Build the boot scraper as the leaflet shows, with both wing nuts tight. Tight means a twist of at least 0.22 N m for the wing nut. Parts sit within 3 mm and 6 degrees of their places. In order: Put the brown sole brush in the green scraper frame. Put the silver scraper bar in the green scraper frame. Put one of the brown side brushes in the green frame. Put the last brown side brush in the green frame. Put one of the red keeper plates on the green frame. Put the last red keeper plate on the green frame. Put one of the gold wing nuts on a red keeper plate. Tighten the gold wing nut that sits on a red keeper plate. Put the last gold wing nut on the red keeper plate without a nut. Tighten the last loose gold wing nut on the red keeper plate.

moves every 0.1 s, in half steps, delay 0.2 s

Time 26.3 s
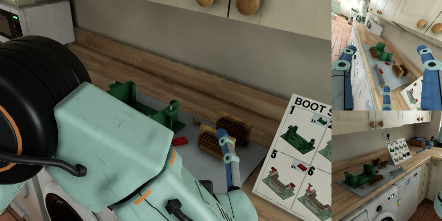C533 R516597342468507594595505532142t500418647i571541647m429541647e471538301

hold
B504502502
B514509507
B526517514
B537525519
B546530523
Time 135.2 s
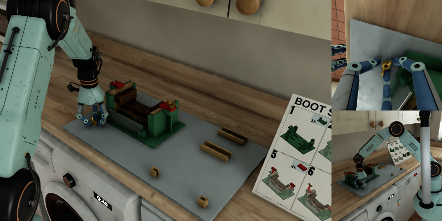C533 R437662477500600500581500558031t500476647i520512646m480512646e435547407

hold
Rt500505500i496497500m504498500
Rt500505500i497498500m504497500
Rt500505500m504497500
Rt500501500m501499500
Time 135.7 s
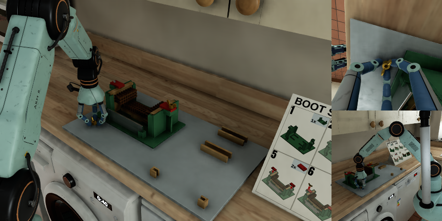C533 R437662477500600500581500558020t500482647i514508647m484510646e435547407

Rt500503498i495497497m504498498
Rt500505497i493496496m506496496
Rm505497497
Rt500504499i496497499m503498499
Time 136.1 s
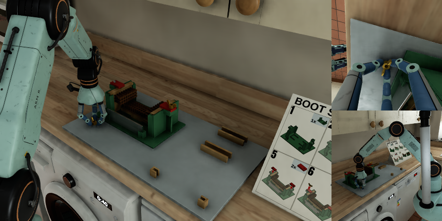C533 R437662477500600500581500558015t500483646i512507646m486508646e435547407

hold
hold
Ri496497498m503497499
R502492502504498500500
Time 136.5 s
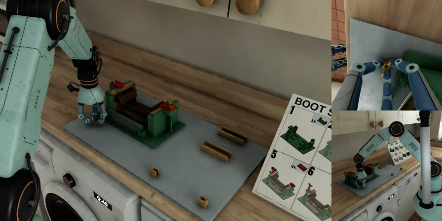C533 R437662477500600500581500558014t500484647i512507647m487508646e435547407

R502476502512494498500
R504462504522486496500
R506454506534476494500
R508452510542468490500
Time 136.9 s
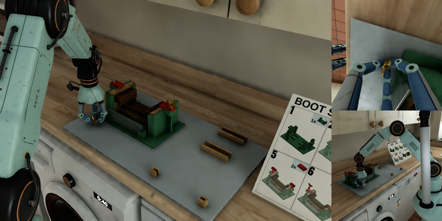C533 R438659477501600506579495561014t500484647i512507647m487508646e435542402

R512450512542462484500t500504498i497496498m502497498
R514442520540450476500
R518432530538436466500
R524432542526428458500
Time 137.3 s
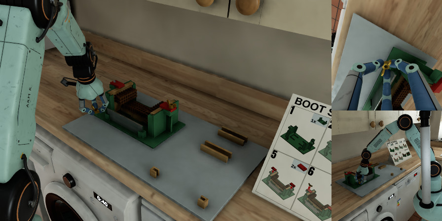C533 R440648481505593536559468574014t500484647i512507647m487508646e435533389

R528438554512424452500t500506497i496496497m503497498
R530452564494422454500m504496498
R528466570476424460500i495495497
R524476570464432470500
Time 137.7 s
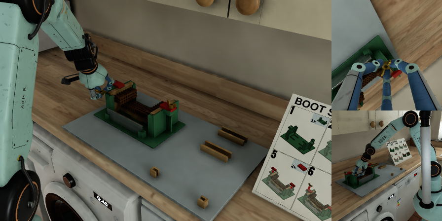C533 R445634491508585552500447585014t500484646i512506646m487508646e436532387

R520486562458442480500
R516492550456452488500
R514498542456460494500
R512502536460468498500
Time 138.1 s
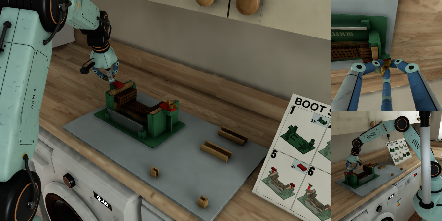C533 R451630504504595530451476584014t500484646i512506646m487508646e439546405

R508510528466476502500
R506512516476486502500
hold
Ri497497498m502496498
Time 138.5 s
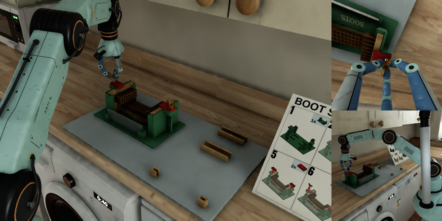C533 R453631510500600502433498575014t500484646i512506646m487508646e440568423

Rt500505498i498497499m501497499
hold
R500500502
hold
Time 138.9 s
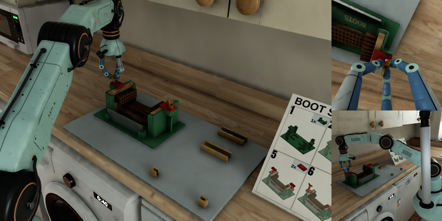C533 R453632510500600500433500574014t500484646i512506646m486507646e440569423

hold
R498504498498504500500
R496506498496508502500
R496508500
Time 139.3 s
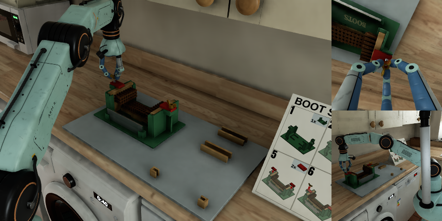C533 R453632510500600500433500574014t500484646i512506646m486508646e440570424

R500508500
R500506498
R500504500
R500506500
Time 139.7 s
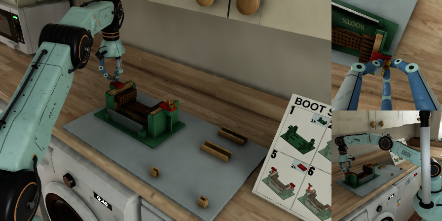C533 R452633510499600498436501577014t500484646i512506646m486508646e440571424

R500506500500508500500
R500502502500544500500
R500502502498584500500
R500502502498602500500
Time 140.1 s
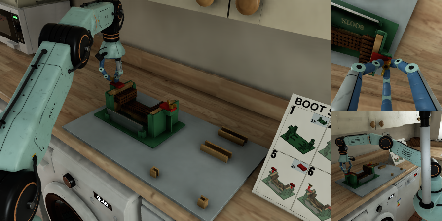C533 R452634510499600499441501581014t500484646i512506646m487508646e440571424

R502500502500604500500t500506498i497498498m502496499
R502500502500608500500t500507497i496498498m502495498
R502502502500608500500m503494498
R502502502500606500500
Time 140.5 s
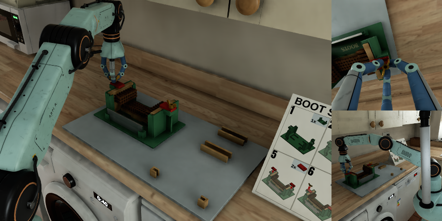C533 R453634510499600499501501600014t500484647i512505646m487508646e440571424

R502500500500604500500t500506497
R502500500500606500500
R502502500500606500500
R502502500500606500500
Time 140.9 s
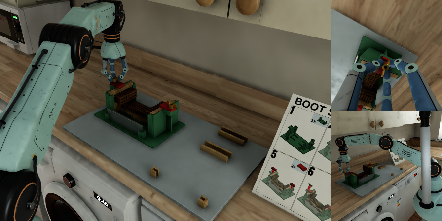C533 R453634510499600500579501561013t500484646i511505646m486508646e441570423

R502500500500606500500
R500500500500608500500
R500502500500606500500
R500502500500608500500
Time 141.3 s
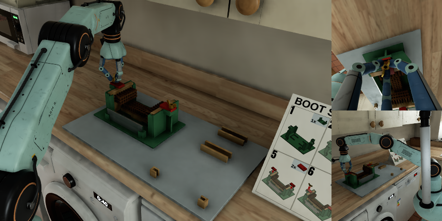C533 R453634510500600501600501496013t500484646i511505646m486508646e441569423

R500500500500606500500
R500502500500606500500
R498502500500600500500
R498502500500562500500
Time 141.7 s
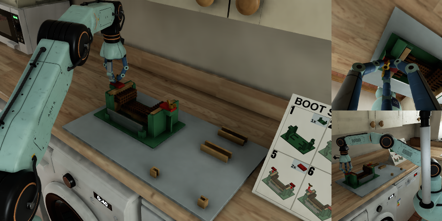C533 R454634509501600501560500420013t500484646i511506646m486508646e440568422

R500502502500522500500
hold
hold
hold
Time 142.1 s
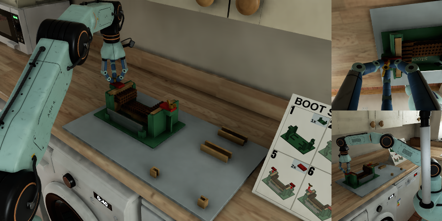C533 R454634509501600501526501403013t500485646i511506646m486508646e440568422

R500500502500500500500t500503499i498499499m502496499
Rt500499500i500499500m501500500
R500498502t500498500i502501500m498501500
R500496500t500496500i504502500m496502500
R500488500t500490500i512507500m490504500
R500484500t500478500i522513500m478511499
R500488500t500471501i528517501m472515500
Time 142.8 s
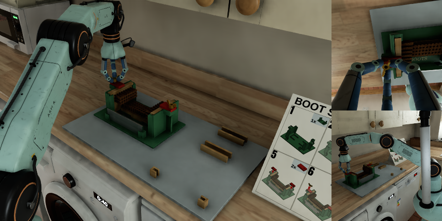C533 R454634509501600501525501403018t500482646i513507646m485511647e440568422

R500496500t500470500i528516500m474515500
hold
hold
Rt500494500i507504500m494503500
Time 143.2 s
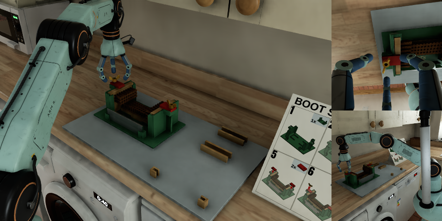C533 R454632509501600501526501403088t500447647i544526647m455526647e440568422

Rt500484500i515509500m485508500
Rt500477501i517510501m482510501
Rt500482500i516509499m484509499
hold
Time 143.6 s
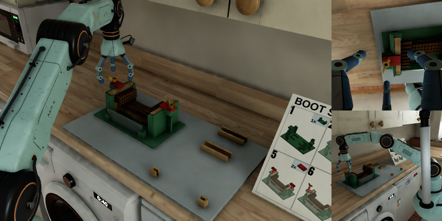C533 R454632509501600501526501403120t500432647i559534647m441534648e440568422

Rt500497499
Rt500499500i501501500
Rm499501500
hold
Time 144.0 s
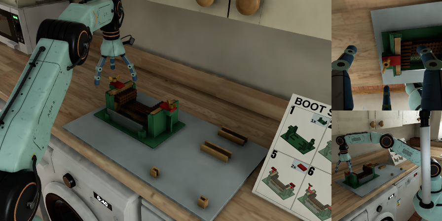C533 R454632509501600501526501403142t500418647i571540646m430540647e440568422

R500500498
R504502484
R512504466498500500500
R518504452
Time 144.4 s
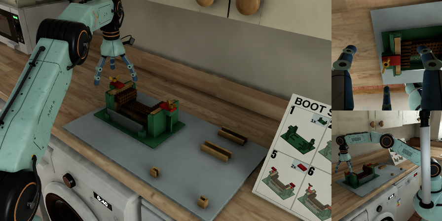C533 R454632508501600501526500403142t500418647i571541647m429541646e440566421

R518506444498500500500
R514506452
R512504464498500500500
R522502474
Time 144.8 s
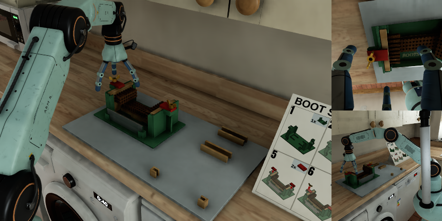C533 R457633497501600500526500403142t500418647i571541647m429541646e442555413

R536502476
R530500466
R512500452t500501500
R484500452t500503501
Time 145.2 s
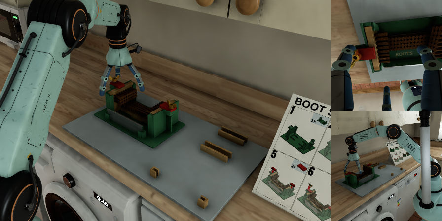C533 R463634491501600499526499403142t500416646i571541647m429541647e444550408

R462500466t500504501
R452500492
R454500520
R470502540
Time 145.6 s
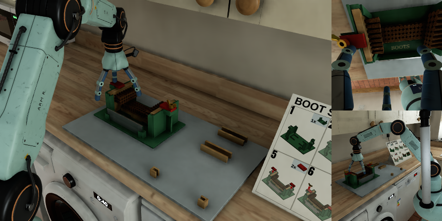C533 R457633485501600499525499403142t500420647i571541647m429541647e441544403

R494502550
R520502544t500497499
R542500530t500496499
R550500502t500495499
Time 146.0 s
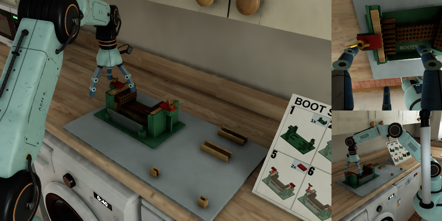C533 R455634493501600499526498403142t500422648i571541647m429541647e441551410

R548500478t500496499
R526500458
R500500448t500502500
R474500458t500504501
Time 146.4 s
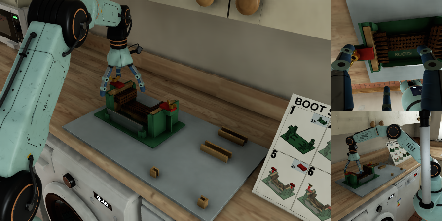C533 R463634490501600499526499403142t500413645i571541647m429541647e444550408

R456500476t500505502
R452500504t500505502
R458500528
R480502544
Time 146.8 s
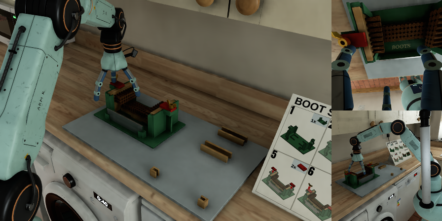C533 R456634485501600499525499403142t500420647i571541647m429541647e441545403

R506502550t500498499
R530502540t500496499
R546502520t500495498
R548500490t500495498
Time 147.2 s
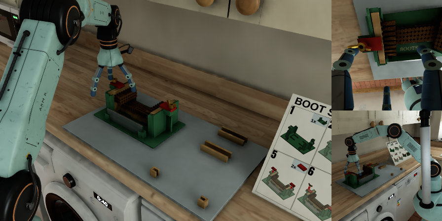C533 R455634493501600499526498403142t500422648i571541647m429541647e440550409

R540500466t500497499
R516500452
R490500450t500502501
R466500464t500505502
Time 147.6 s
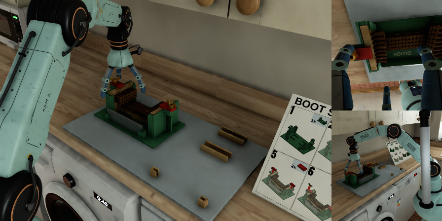C533 R463634489501600499526499403142t500413644i571541647m429541647e444549407

R450500486t500506502
R452500514t500505502
R464502538
R490502550t500499500
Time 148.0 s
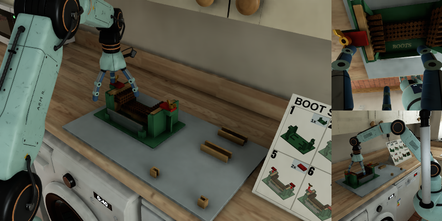C533 R456634485501600499525499403142t500419647i571541647m429541647e442544403

R516500548t500497499
R538500530t500495499
R550502508t500495498
R546500482t500496498
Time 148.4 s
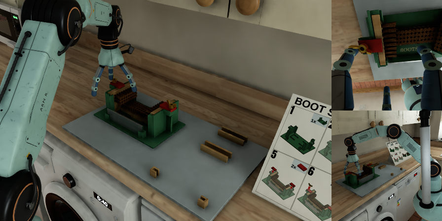C533 R456634494501600499526498404142t500420648i571541647m429541647e442552411

R532500460
R506500450
R480500452t500503502
R466500472t500505502
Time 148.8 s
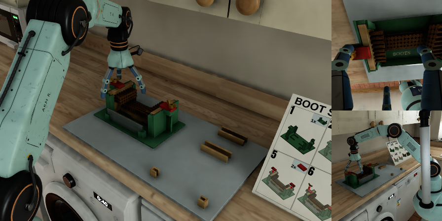C533 R463634489501600499526499403142t500413644i571541647m429541647e444550408

R464500494t500505502
R476502504
Rt500501501
R498500502
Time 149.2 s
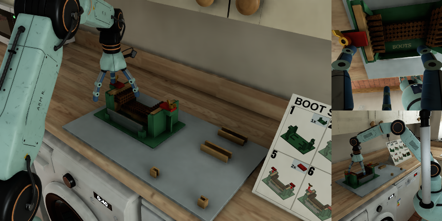C533 R457634485501600499525499403142t500420647i571541647m429541647e441545403

Rt500499500
Rt500498499
hold
R500492500500498500500t500507499i492495500m508495500
R498472502500494500500t500510499i490494500m511494500
R498464504500484500500t500510499i491495499m510494499
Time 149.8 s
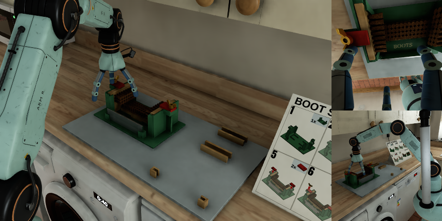C533 R456634485501600499526499403142t500420648i571541647m429541647e441545403

R498476508500466500500t500507499i491495499m509495499
R498494512498444500500t500506500i490494500m510494500
R496500518498424502500t500505500i489494500m511494500
R494502522500410502500t500506500i489494500m511493500
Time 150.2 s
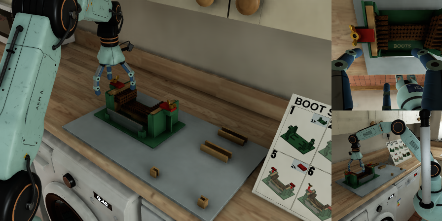C533 R456629486501600499543499410116t500433647i557533646m443533646e441545403

R494500522500402502500t500507500i489494500m511494500
R494500522500400500500t500508500i489494500m511494500
R494500524500398500500t500508500i489494500m511494500
R494500522500400502500t500509500i490494500m510494500
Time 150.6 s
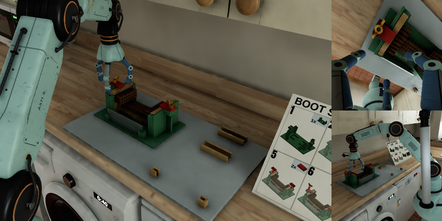C533 R455629491501600498591499458090t500441647i544525646m457525646e441549407

R494500522500398502500t500509500i490494500m510494500
R494500524500398502500t500511500i490494500m510494500
R494500524500398500500t500512500i490494500m510494500
R494500524500398500500t500512500i490494500m510494500
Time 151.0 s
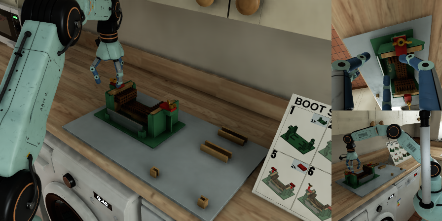C533 R454629496501600499595500532063t500453647i531518647m469518646e440553412

R494500522500398502500t500512500i496497500m504498500
R494500522500400502500t500512500i496497500m504497500
R494500522500398500500t500510500i499500500m501500500
R492500524500398500500t500504498i491495497m509495497
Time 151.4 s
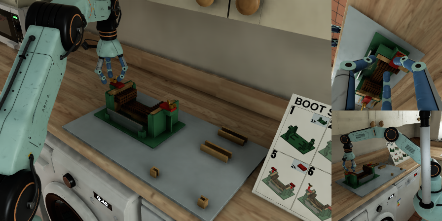C533 R452629501501600499547501588039t500468647i522513647m478513647e440558416

R492500524500398502500t500502500i498499500m502499500
R494500522500402502500t500505499i495497498m504497498
R496500518500414500500t500511497i491494495m509494495
R496502516500434500500t500499500i501500500m499501500
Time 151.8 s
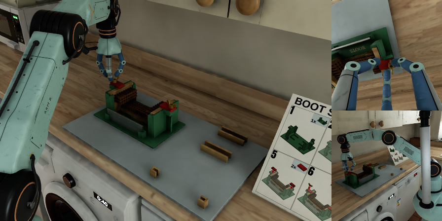C533 R451629506501600499473501596027t500475646i517510646m483510646e439564420

R496506512500454500500t500498502i505503503m495503503
R498514508500470500500
R500528502500486500500t500500501
R500530500
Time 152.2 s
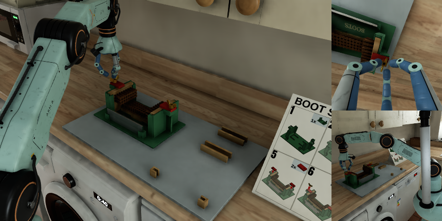C533 R450629508501600499436502577022t500478646i516509645m484509645e439567422

R500518498
R500504500
hold
hold
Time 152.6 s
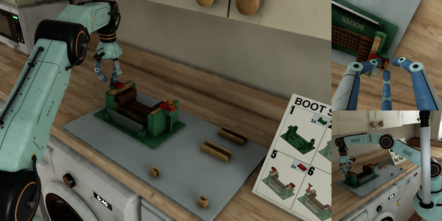C533 R450634509501600499431502573027t500478647i519511647m481511647e439568423

hold
R500500504502540500500
R502500508502580502500
R504500510500600502500
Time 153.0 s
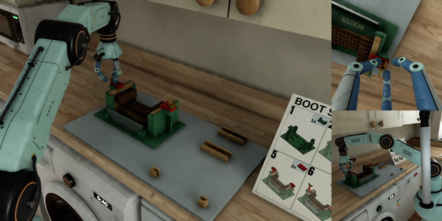C533 R450634509501600499434501575027t500478647i519511647m481511647e439568423

R504500510500604500500
R504500510500604500500
R504500508500606500500
R508500508500608500500
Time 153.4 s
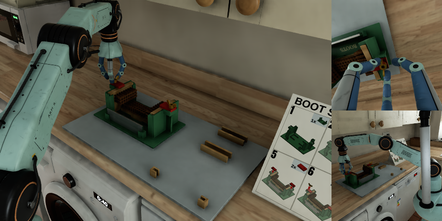C533 R451634511500600500502500600028t500477647i519511647m482512647e439571424

R508500506500606500500t500501499
R508500504500608500500t500502499m498498500
R508500502500604500500t500503499
R508500502500592500500m496496500
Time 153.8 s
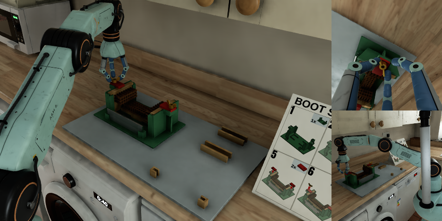C533 R453634512500600499572500569029t500476647i519511647m483513647e440574426

R506500502500576500500t500505498m495496500
R504500502500560500500t500507498
R502500504502544500500m492493501
R502500506502526500500t500509497m490492501
